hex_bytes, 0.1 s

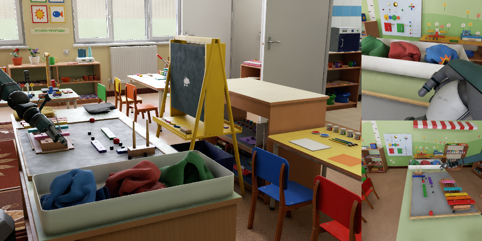R -429 431 1387, 64 75 14, 32 -9 -94, 26, tips 15 19 124, 15 76 125, 7 43 74. Base. Camera 534, 0 25 97, 100 0 0

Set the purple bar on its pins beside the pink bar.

82D7BD83281A78574ABAE800800800800800800800800800800800800
